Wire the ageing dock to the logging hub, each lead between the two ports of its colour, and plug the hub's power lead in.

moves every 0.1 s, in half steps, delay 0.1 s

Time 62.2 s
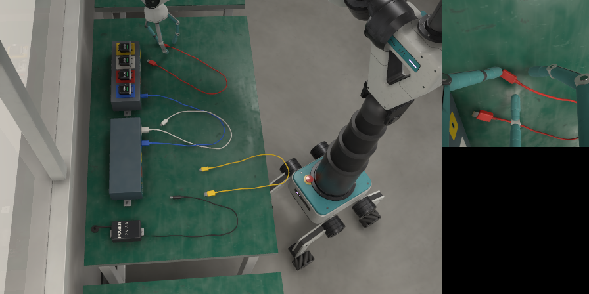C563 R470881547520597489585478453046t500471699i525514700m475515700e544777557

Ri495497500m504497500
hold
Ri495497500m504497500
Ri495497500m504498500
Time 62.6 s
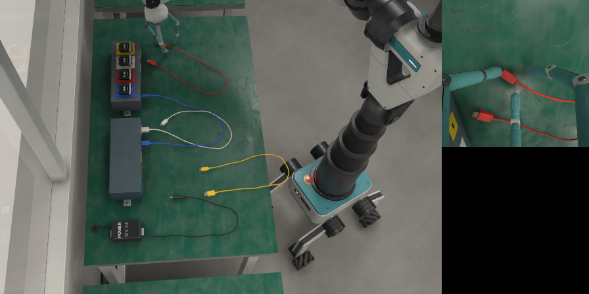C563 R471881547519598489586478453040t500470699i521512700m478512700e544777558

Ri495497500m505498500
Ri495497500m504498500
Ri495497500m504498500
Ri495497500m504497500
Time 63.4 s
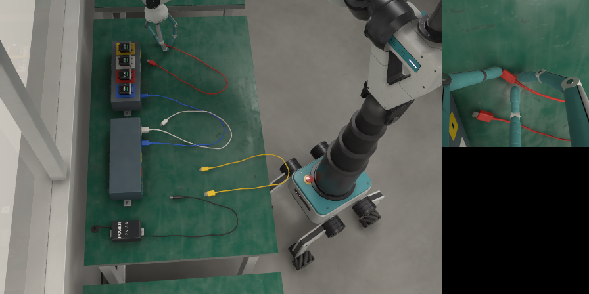C563 R471881547519598489586478453023t500471699i509505700m488507699e544777558

Ri499500499m504498500
Rm504498500
Ri500500499m504497500
Ri498499499m502499499
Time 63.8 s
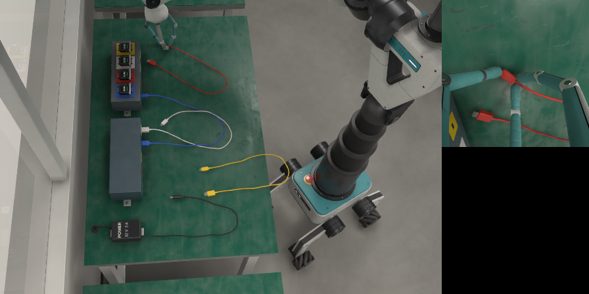C563 R471881547519598489586478453020t500470699i508505700m492505700e544777558

Rt500503499i495497498m503498498
Rm503498498
R506500499504500505500i496498499
R510496497511500519500t500503500
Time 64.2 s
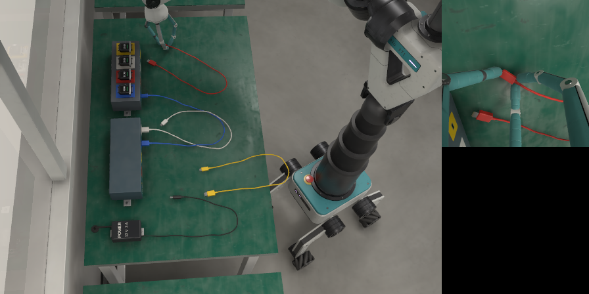C563 R471881547519598489586478453019t500471699i508504699m492504699e544777558

R514494495518500532500
R518494493522500540500
R517494491523500543500
R517494488523500543500
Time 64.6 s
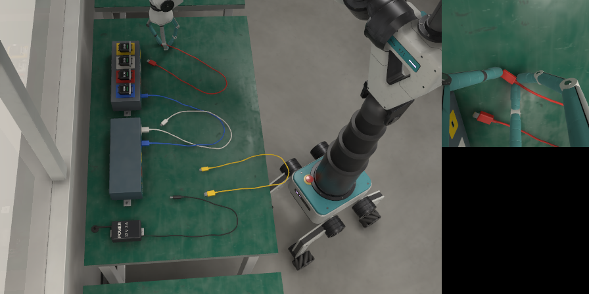C563 R471881548506600498587493452018t500472699i507504699m492504699e551772566

R517496488523500543500t500501500i496498499m504499499
R516496489521498544500
R514498488517498536500m504499499
R511496489t500501500
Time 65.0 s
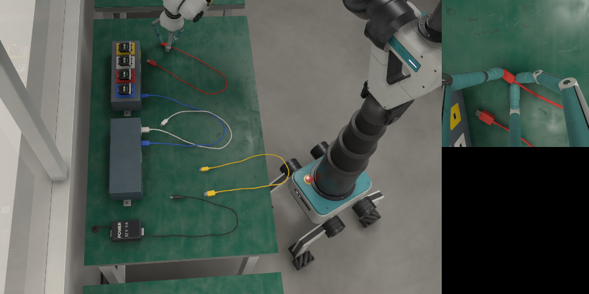C563 R471881548483598511586521453016t500474699i507503699m492503699e558766573

hold
R504496495501500506500i495499499m505499499
hold
Rt500501500
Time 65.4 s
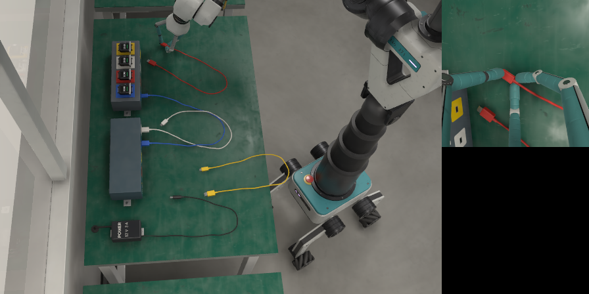C563 R471881547473595515584531455015t500474699i507503699m492503699e560764575

Rm505498499
Ri495498498
Rt500505499i490495496m510495496
Rt500510497i483492493m517492493
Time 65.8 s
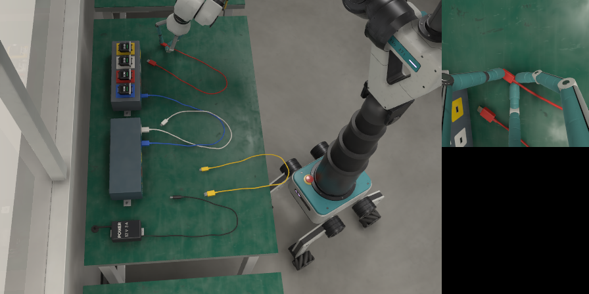C563 R471881547472595515583531454014t500475699i507502700m492503700e561764575

Rt500513496i479490490m521490490
Rt500510497i478491491m521491491
Rt500507498m522493491
Ri478493491
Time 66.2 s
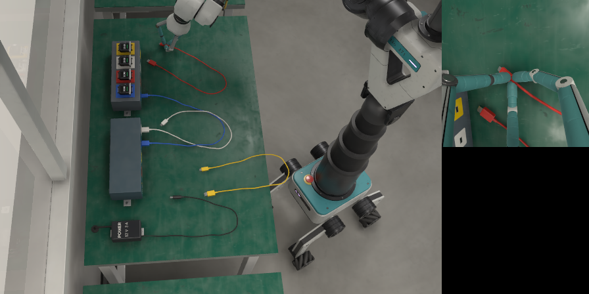C563 R471881547472595515583531454006t500486696i506497699m493498699e561764575

Ri478493491m523493491
Rt500505499
hold
R503490500i478494491m521494491
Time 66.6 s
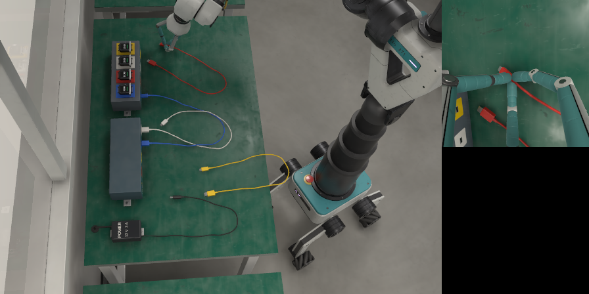C563 R471881547472595515583531454005t500487696i506497699m493497699e561764575

R502478497500498500500t500504500i479494492m521494492
R503458490502494504500t500503500i480495492m520495492
R506438476503486510500
R506426456503478515500i480495492m520495492
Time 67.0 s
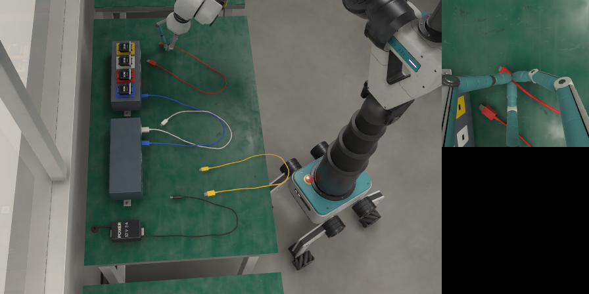C563 R471879546472595515584532455005t500487697i506497700m493498700e561763576

R506422434504470521500
R504434412504464524500i480495493m520495493
R503450401505460526500
R502470396505460526500
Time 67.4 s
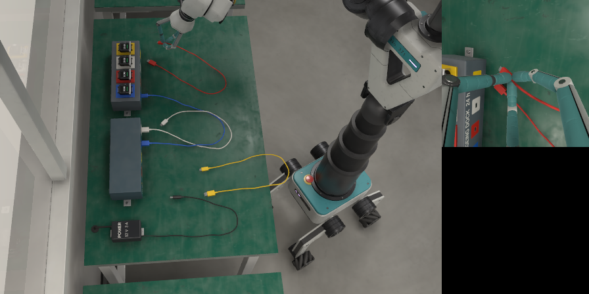C563 R471866536459590511586543471005t500487697i506497700m493498700e565758578

R499486393506460528500
R493506391506460528500
R486526388506458528500
R480544399503464525500
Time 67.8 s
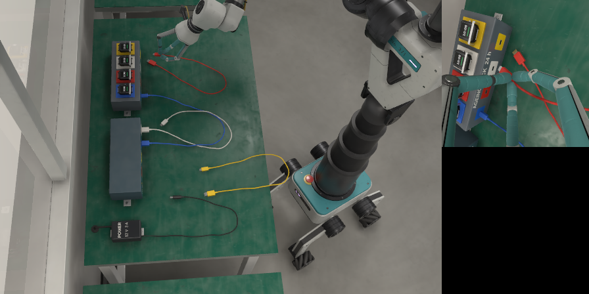C563 R469864521446584505583554489005t500487697i506497700m493498700e563760577

R477560419503472520500
R476560443500482513500
R478554466
R485538483
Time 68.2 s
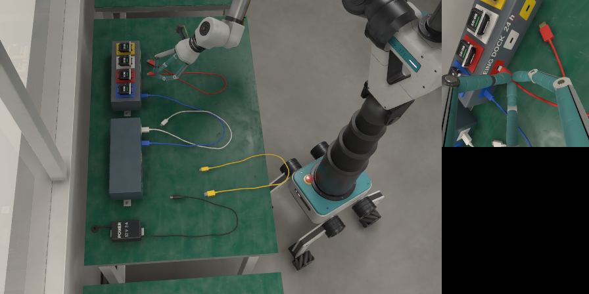C563 R464873505436577496577564504005t500487697i506497700m493498700e557772571

R493520492500498503500
hold
R501500498
hold
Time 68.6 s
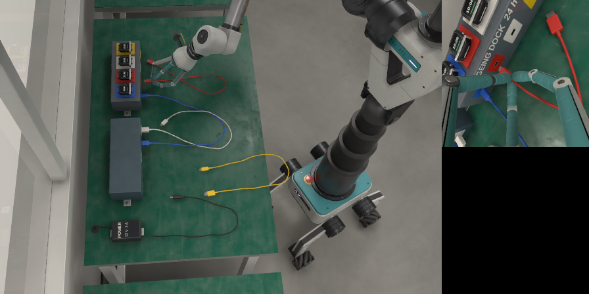C563 R463877504435576495576565505005t500487697i506497700m493498700e556775570

hold
hold
R496500499
R488502499500502500500
R486500499
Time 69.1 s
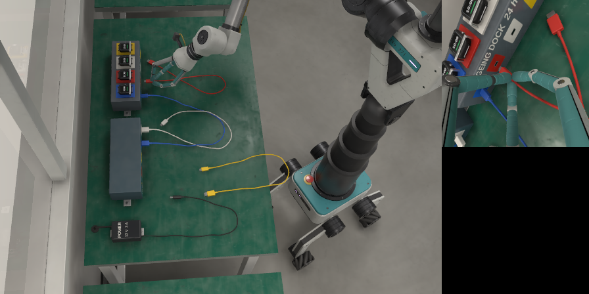C563 R462877504435576495576565505005t500487697i506497700m493498700e556775570

R486498499e492500494
R488498499
R491496498
hold
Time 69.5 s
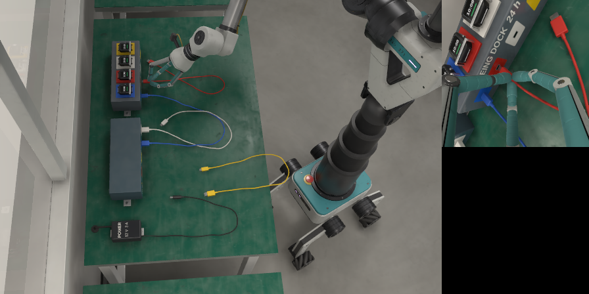C563 R460877504435576496576565505005t500487697i506497700m493498700e555775569

hold
hold
R494496498t500505498i477493490m523493490
R488496499t500510496i471489486m529489486
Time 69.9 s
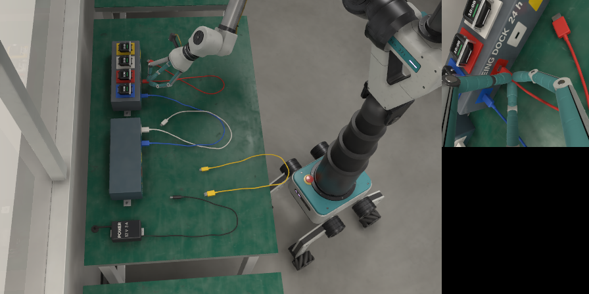C563 R459877504435576496576565505004t500487696i506498700m493498700e554775568

R484496498t500511497i470488486m530488486
R481494498t500510497
R480494497
R478494498t500508498i469486485m531486485
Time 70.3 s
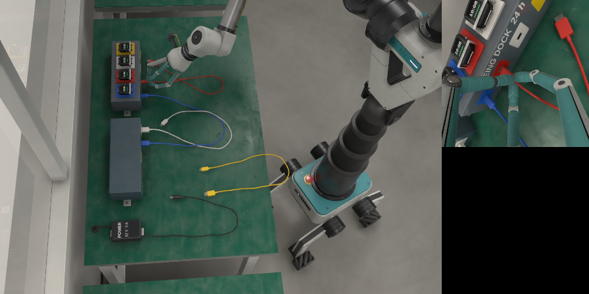C563 R458877504436576496576564505001t500492695i506500701m494500701e554776568

R478494498
R476494499
hold
hold
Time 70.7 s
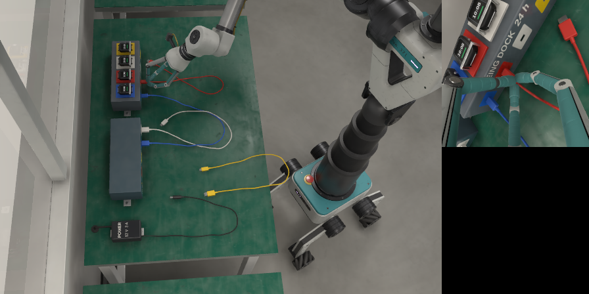C563 R457877503436577496577564505000t500495694i506502701m494502701e553776567

R487498500
R496498499
R504500501
R512502501
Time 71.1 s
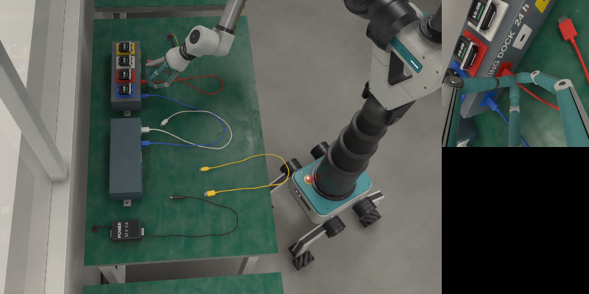C563 R457877503436577496577564505000t500494695i506501701m494502701e553776567

R512500501
R510500500
hold
hold
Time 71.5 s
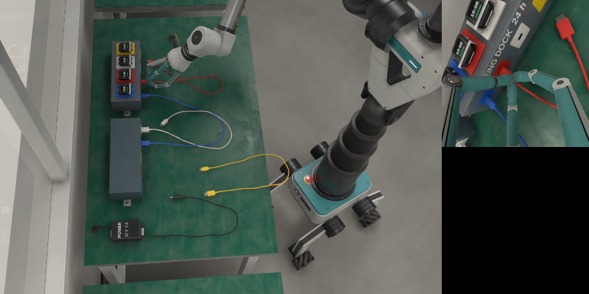C563 R458877504435576496576565505002t500491696i506497701m493498701e554776568

hold
R503498500t500508498i472490486m528490486
Rt500502501i486498493m514498493
Rt500495503i502507497m498507497
R500496500t500493504i508511499m492510499
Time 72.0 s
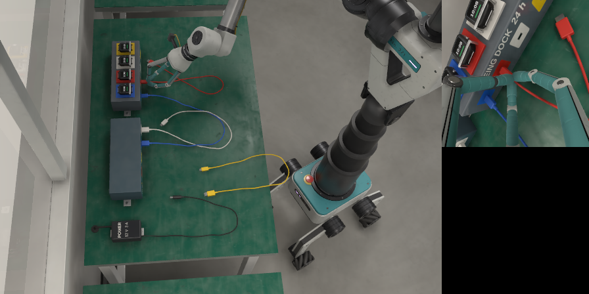C563 R458877504435576496576565505003t500491697i506498700m493498699e554776568

R503486500501502493500t500491504i509512500m492512500
R504468501501502488500t500494502m493509501
R511448506502510491500t500498500i502501500m498502500
R519438515502520497500t500499499i502500500m499500500
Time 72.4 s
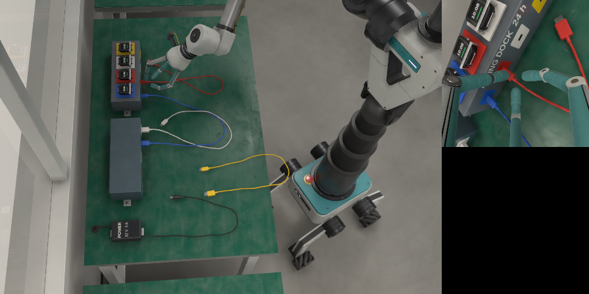C563 R458875504438578497578562504023t500482700i515510700m485510699e554775568

R520438530502530504500t500498499i503501500m498500500
R513446548502538507500i503501500
R506462560503542510500
R499480567503544510500
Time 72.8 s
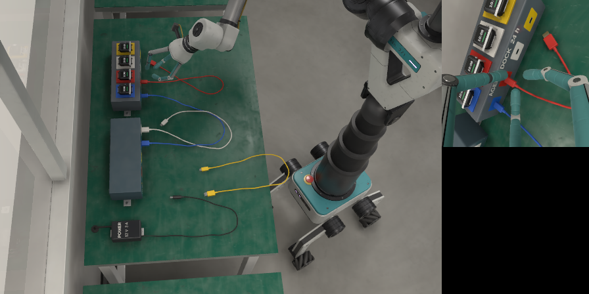C563 R461866510437578507577563492027t500480699i518510700m483510699e556771570

R496500570504546511500
R492516569504546511500
R492532559504542511500
R492542547503536510500
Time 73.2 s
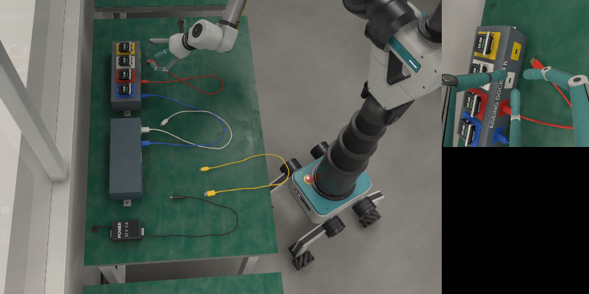C563 R459867522437574524569567475028t500480699i518510700m483510699e555772570

R497546530502526507500
R499542517502518504500
R501528508
hold
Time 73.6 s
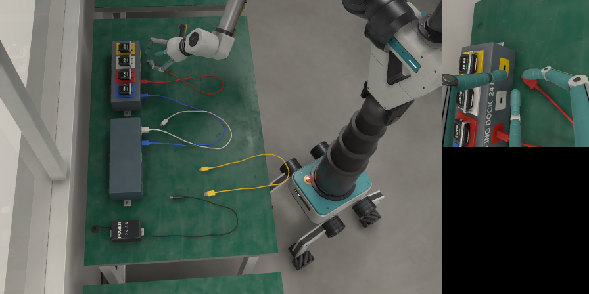C563 R458874528439571534563570466028t500480699i518510700m483510699e553778567

hold
hold
hold
R504502498
R504508498499500502500
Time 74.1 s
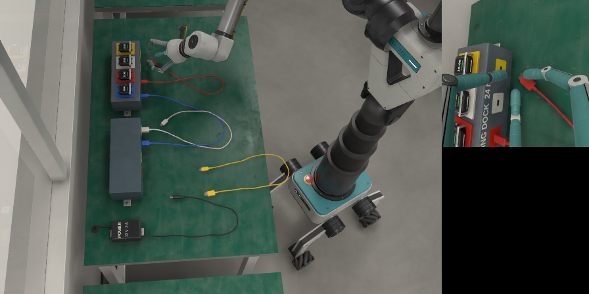C563 R458875528439571535562570465028t500480699i518510700m483510699e552779566

R504516498
R504520498500500503500
R504520498
R502518497
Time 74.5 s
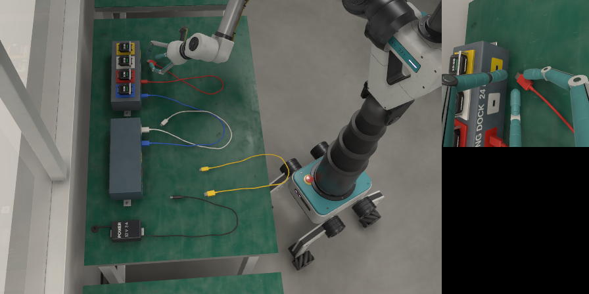C563 R459878528438571535562571465028t500480699i518510700m483510699e552781565

R503514500
R503512500
R503510500
R503508500
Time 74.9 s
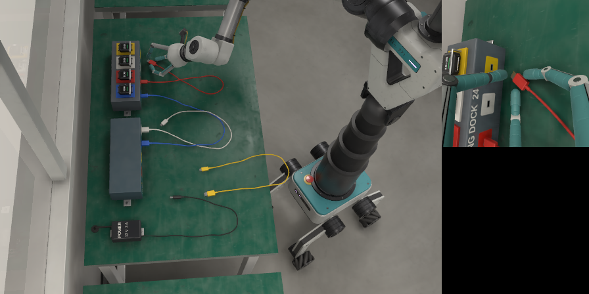C563 R458881528438570535561571465028t500480699i518510700m483510699e552782564

hold
hold
R503500500
Rt500505500i495499500m504498500
Ri495499500
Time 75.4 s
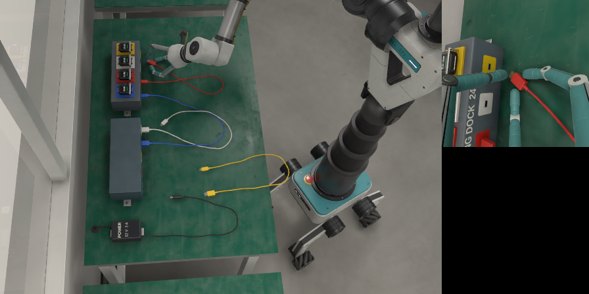C563 R459882528438570535561571465027t500480699i518509699m483509699e552783564

Rt500505500i495499500m504499500
Rt500505500i496498500m504498500
Ri500501500m500501500
Rt500505500i500501500
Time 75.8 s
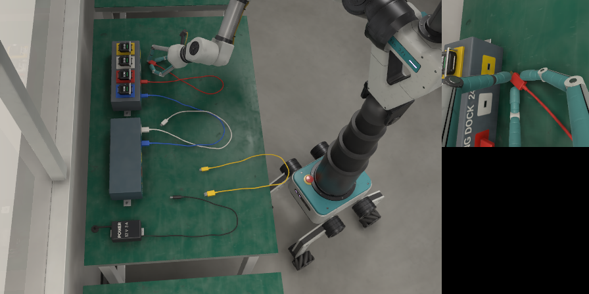C563 R459882528438571535561571465016t500487699i514507700m486507700e552783564

Rt500505500
Rt500505500
Rt500505500
Rt500505500
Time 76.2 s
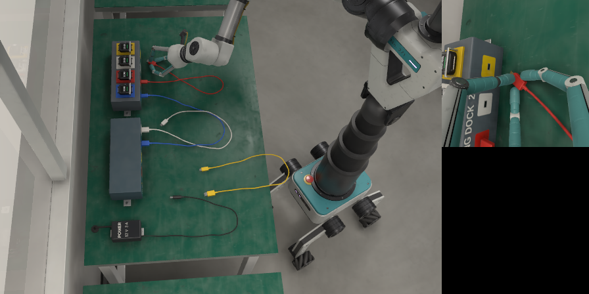C563 R459882528438570535561571465013t500494699i514507700m486507699e552783564

Rt500502499i495498499m505498499
Rt500502498i492496498m507497498
Rt500503498i491496497m509496497
Rm508497498
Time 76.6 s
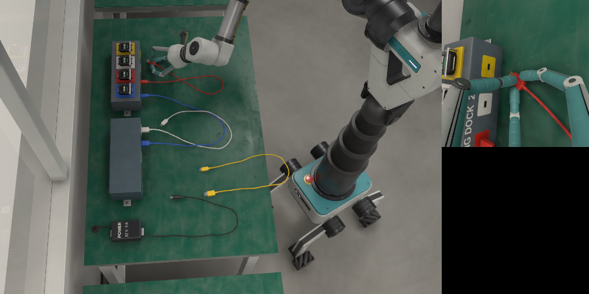C563 R459882528438571535561571465008t500498698i513505699m486506699e552783564

R506494499
R511490499
R522488502
R533490500
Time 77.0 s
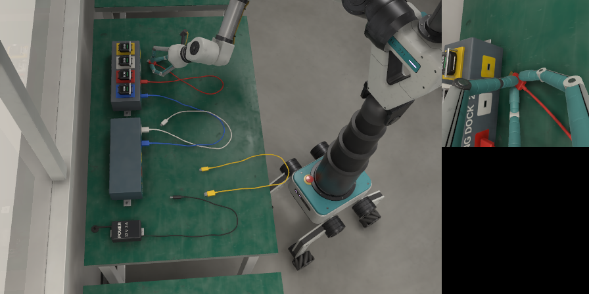C563 R460881528438570535561571465007t500498698i512505699m487506699e552782564

R537494501
R534500501
R526502502
hold
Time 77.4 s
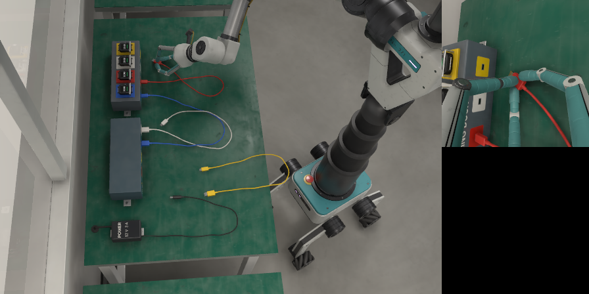C563 R465881529438570535561571465007t500498698i512505699m487506699e553781566

Rm509498498
Ri492498498m509498497
hold
hold
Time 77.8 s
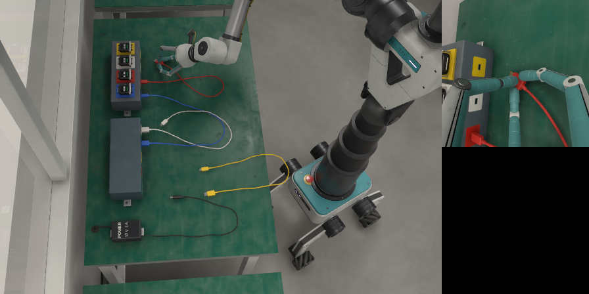C563 R465882529438570535561571465007t500498698i513505699m487506699e554781566

Rt500501500i496499499m504499499
Rt500499500i499500500m500500501
Ri501500500m499501500
Rt500498500i501501500m499501500
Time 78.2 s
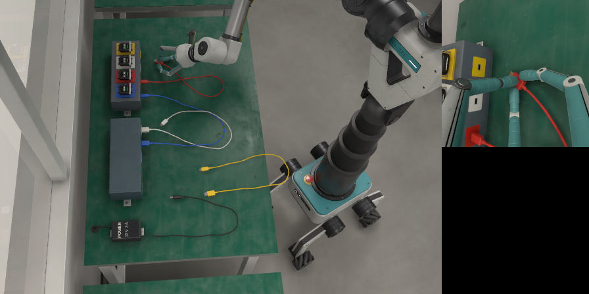C563 R465882529438571535561571465009t500498698i513506700m486506700e554781566

Rt500497500i502501499m498501499
Rt500497500i502502499m498502500
Rt500486501i507505500m493505500
Rt500484501
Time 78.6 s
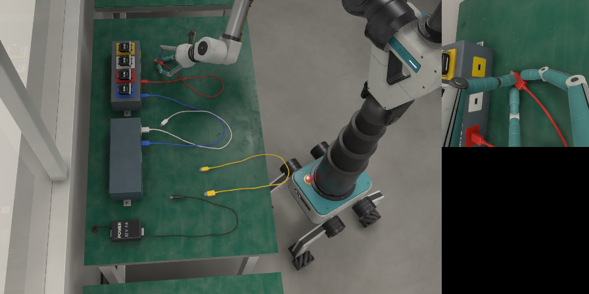C563 R465882529438570535561571465015t500494698i516507699m484508699e554781566

Rt500487501i504503500m496503500
Rm497503500
R503496500497500498500t500494501i504504501m494505501
R501490498495500491500t500490501i510508501m488509501
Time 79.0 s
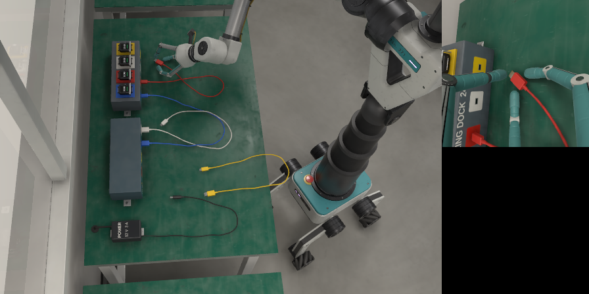C563 R465881529438571535562571465033t500478699i520510699m479510699e554780566

R500486500491500483500i512509501m487510501
R499482502485500473500i511509500m488510500
R498482503482500468500i508507500m492508500
R496480502478500463500
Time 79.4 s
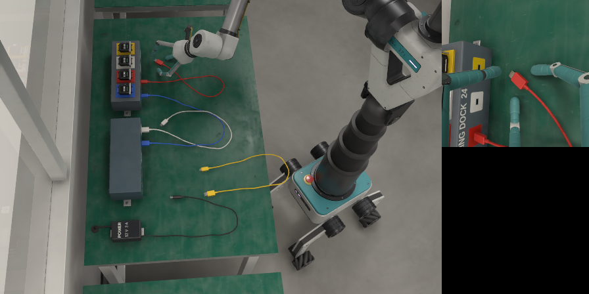C563 R465880529446578531568563462056t500469700i531518699m468518699e554778568

R496478502478500460500i499499500
R495478504476500459500i494496500m504497500
R496478502475500458500i494495500m507494500
R496480502475500458500m507494500
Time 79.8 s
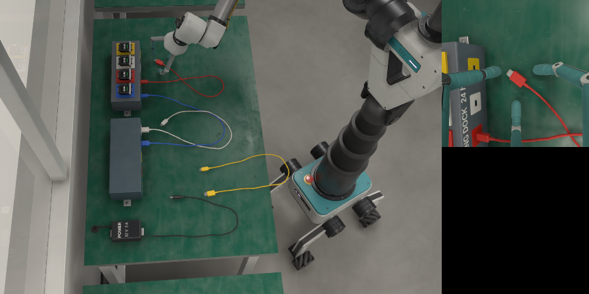C563 R466878529467592519580538455055t500469700i529517699m468519699e554772569

R496482502475500458500
R496482499475500458500e471502472
R497482498475500458500
R500482497475500460500
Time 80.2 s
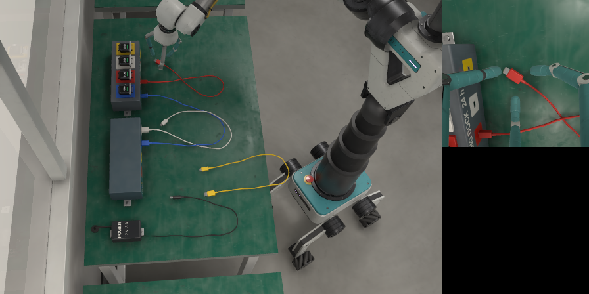C563 R466877529489599506586512451051t500469700i528516699m472516699e550772565

R502486497478500466500
R505490496482500471500
R505492496487500477500
hold
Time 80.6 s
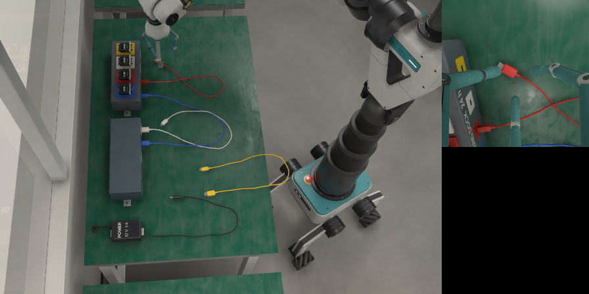C563 R467875528505600496587494451051t500469700i528516699m472516699e547773562

hold
hold
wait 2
R501504498
R501510498
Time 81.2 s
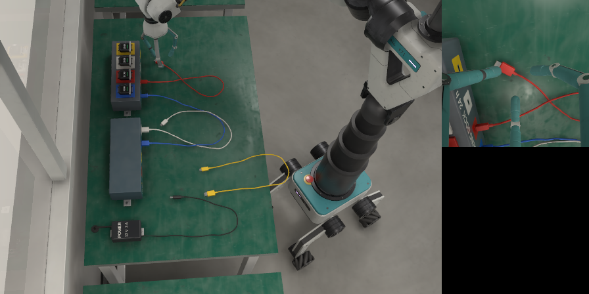C563 R467875528510599494586489451051t500469700i528516699m472516699e545774559

R502518501
R502520501500502500500
R502520501
R503518500
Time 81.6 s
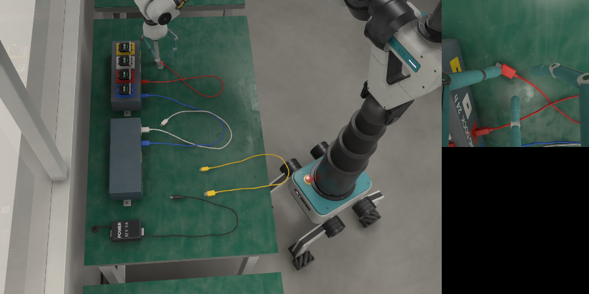C563 R467878528510599494586489450051t500469700i528516699m472516699e544776558

R503516500
R503514500
R503510500
R504508498
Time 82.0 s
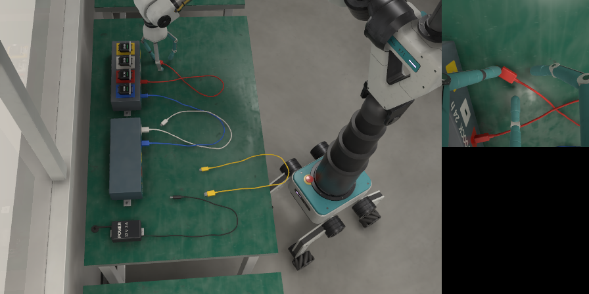C563 R467881528510599494586489450051t500469700i528516699m472516699e544777557

hold
Rt500499500
Rt500500499i498499500m502499500
Rt500501500i496498500m504498500
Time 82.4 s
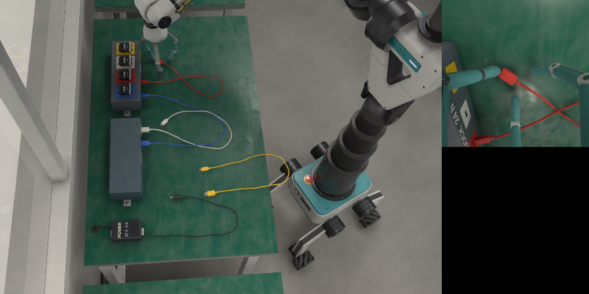C563 R467882528509599494586489450051t500468700i528516699m472516699e544777557

Rt500499500i496498500
Ri496498500m504498500
Ri496498500m504498500
Ri496498500m504498500
